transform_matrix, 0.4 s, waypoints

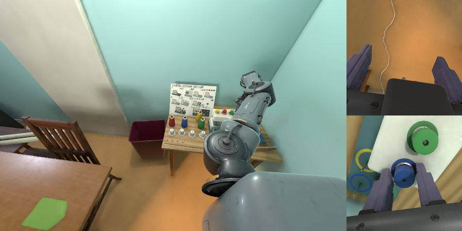R -299 -779 202, 0 0 -100, 55 -84 0, 36. L 463 -7 9, 0 0 -100, 0 -100 0, 94. Base. Head -86 44. Camera 166 -82 803, 5 -72 -69, -100 -7 0
right matrix: 0.837 0.548 -0.002 -0.299 0.548 -0.837 -0.002 -0.779 -0.003 0.001 -1.000 0.202; gripper: 0.036
left matrix: 1.000 0.000 0.000 0.463 0.000 -1.000 0.000 -0.007 0.000 0.000 -1.000 0.009; gripper: 0.094
base: 0.000 0.000 0.000
head: -1.501 0.765

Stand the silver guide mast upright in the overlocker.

right matrix: 0.823 0.568 0.000 -0.299 0.568 -0.823 -0.004 -0.779 -0.002 0.003 -1.000 0.239
